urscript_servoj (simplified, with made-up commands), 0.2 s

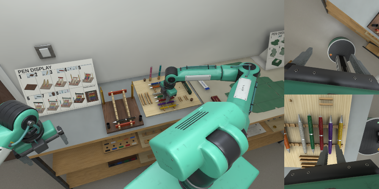R joints 100 73 -109 119 87 -79 145, 479 -383 78, 1 0 -100, -99 17 -1, 22. L joints 121 62 -91 122 -63 104 -116, 425 282 331, 0 0 -100, 0 -100 0, 110. Torso joints 598. Camera 45 200 915, 50 -44 -75, -63 -78 4
right: servoj([1.7368, 1.2757, -1.9057, 2.0696, 1.5194, -1.3841, 2.5316])
right: rq_move(204)
left: servoj([2.1088, 1.0815, -1.5898, 2.1343, -1.1056, 1.8135, -2.0333])
left: rq_move(0)
set_torso([0.598])

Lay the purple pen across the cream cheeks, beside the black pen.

right: servoj([1.7081, 1.3058, -1.9085, 2.0454, 1.5078, -1.3732, 2.6635])
left: servoj([2.1093, 1.0811, -1.5894, 2.1327, -1.1054, 1.8143, -2.0341])
